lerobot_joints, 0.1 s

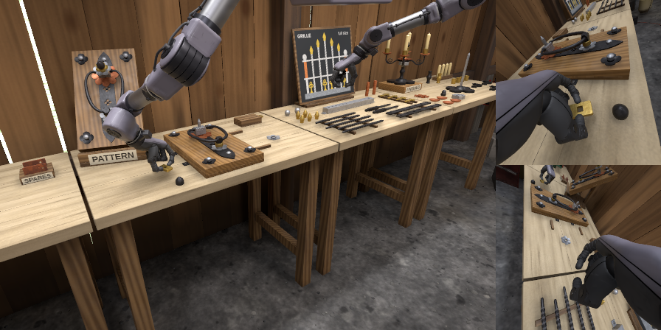R joints -56 63 138 40 -32 -12, 230 -299 1032, 0 0 -100, 62 78 0, 7, tips 16 31 109, 22 61 110, 5 44 74, -11 40 66, -27 37 60. L joints -8 41 67 88 -70 -81, 272 470 853, -20 -14 -97, -61 80 1, 11, tips 15 -27 108, 22 -62 110, 5 -44 63, -12 -42 56, -28 -40 51. Torso joints 663. Base. Camera -708 730 1323, 78 -46 -43, -52 -85 -3
{"right_j1.pos": -55.9, "right_j2.pos": 62.9, "right_j3.pos": 137.6, "right_j4.pos": 39.9, "right_j5.pos": -31.6, "right_j6.pos": -11.6, "right_grip.pos": 7, "right_thumb_x.pos": 15.5, "right_thumb_y.pos": 30.7, "right_thumb_z.pos": 108.6, "right_index_x.pos": 22.2, "right_index_y.pos": 61.5, "right_index_z.pos": 109.5, "right_middle_x.pos": 5.0, "right_middle_y.pos": 43.6, "right_middle_z.pos": 74.4, "right_ring_x.pos": -11.3, "right_ring_y.pos": 40.0, "right_ring_z.pos": 66.2, "right_little_x.pos": -27.0, "right_little_y.pos": 37.3, "right_little_z.pos": 59.6, "left_j1.pos": -7.6, "left_j2.pos": 41.2, "left_j3.pos": 66.7, "left_j4.pos": 87.6, "left_j5.pos": -69.6, "left_j6.pos": -81.1, "left_grip.pos": 12, "left_thumb_x.pos": 15.0, "left_thumb_y.pos": -27.1, "left_thumb_z.pos": 108.3, "left_index_x.pos": 22.3, "left_index_y.pos": -62.5, "left_index_z.pos": 109.6, "left_middle_x.pos": 5.0, "left_middle_y.pos": -44.0, "left_middle_z.pos": 62.9, "left_ring_x.pos": -11.7, "left_ring_y.pos": -42.4, "left_ring_z.pos": 56.0, "left_little_x.pos": -27.6, "left_little_y.pos": -39.5, "left_little_z.pos": 51.3, "t1.pos": 663.3, "forward.pos": 0.0, "left.pos": 0.0, "turn_left.pos": 0.0}

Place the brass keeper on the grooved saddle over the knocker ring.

{"right_j1.pos": -55.8, "right_j2.pos": 62.8, "right_j3.pos": 137.6, "right_j4.pos": 39.9, "right_j5.pos": -31.7, "right_j6.pos": -11.7, "right_grip.pos": 7, "right_thumb_x.pos": 15.5, "right_thumb_y.pos": 31.3, "right_thumb_z.pos": 108.4, "right_index_x.pos": 22.2, "right_index_y.pos": 61.3, "right_index_z.pos": 109.4, "right_middle_x.pos": 5.0, "right_middle_y.pos": 43.8, "right_middle_z.pos": 73.9, "right_ring_x.pos": -11.4, "right_ring_y.pos": 40.0, "right_ring_z.pos": 65.5, "right_little_x.pos": -27.2, "right_little_y.pos": 37.9, "right_little_z.pos": 58.9, "left_j1.pos": -8.6, "left_j2.pos": 41.7, "left_j3.pos": 68.7, "left_j4.pos": 87.7, "left_j5.pos": -69.0, "left_j6.pos": -78.9, "left_grip.pos": 0, "left_thumb_x.pos": 16.6, "left_thumb_y.pos": -36.9, "left_thumb_z.pos": 104.7, "left_index_x.pos": 21.3, "left_index_y.pos": -52.7, "left_index_z.pos": 104.8, "left_middle_x.pos": 5.0, "left_middle_y.pos": -44.0, "left_middle_z.pos": 62.8, "left_ring_x.pos": -11.6, "left_ring_y.pos": -42.4, "left_ring_z.pos": 56.0, "left_little_x.pos": -27.4, "left_little_y.pos": -39.6, "left_little_z.pos": 51.2, "t1.pos": 663.4, "forward.pos": 0.0, "left.pos": -0.1, "turn_left.pos": 0.0}
